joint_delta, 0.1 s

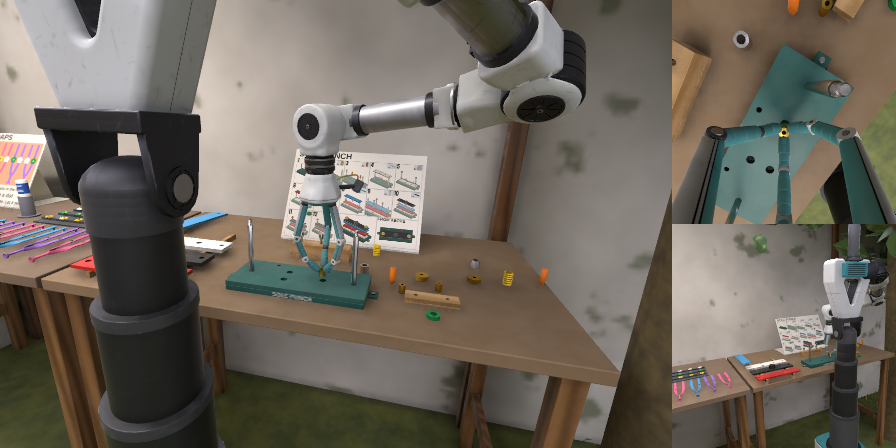R joints 56 49 -88 121 -125 82 72, 327 -142 56, 5 -4 -100, -100 -3 -4, 8, tips 0 -10 198, 9 5 199, -9 5 199. Torso joints 487. Base. Camera -311 -327 351, 93 23 -29, 25 -97 4

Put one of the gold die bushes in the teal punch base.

R497501498500495496500492t500512495i484491492m517489492 B500500500
